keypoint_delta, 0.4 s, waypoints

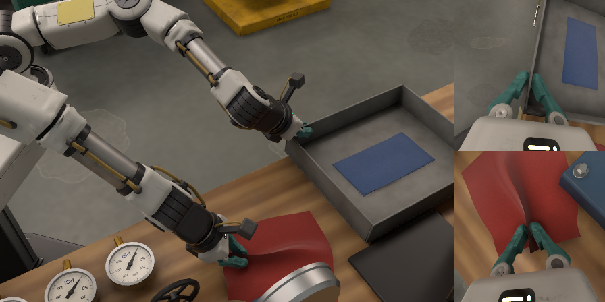R 22 741 426, 58 82 1, 1 1 -100, 3. L 164 706 716, 64 67 37, 50 0 -87, 3. Camera 757, 0 73 68, 100 0 0

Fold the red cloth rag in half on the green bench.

R500499501499502505499502496 L501500499496501505501501497
